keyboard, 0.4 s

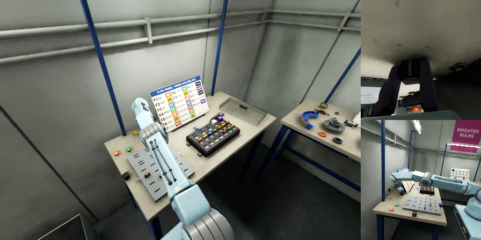R -169 694 772, 38 92 -6, 15 0 99, 27. Base. Head -38 38. Camera 712, 0 62 78, 100 0 0

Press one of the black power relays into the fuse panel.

> d4 r63 e1 x27
